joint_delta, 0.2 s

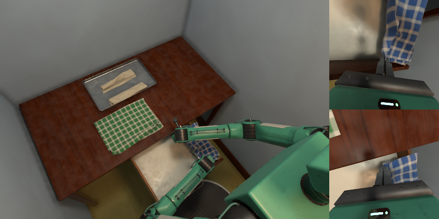R joints 32 8 -68 77 11 -94 63, 529 -49 785, 23 -34 -91, -8 -94 33, 2. L joints 22 22 -82 105 22 -66 79, 307 -56 789, 11 -36 -93, -5 -93 35, 4. Torso joints 810. Base. Camera 237 409 1996, 36 -34 -87, -56 -82 9

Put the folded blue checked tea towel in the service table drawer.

R501483497482494504504498 L496517503506507510494497 B500500500
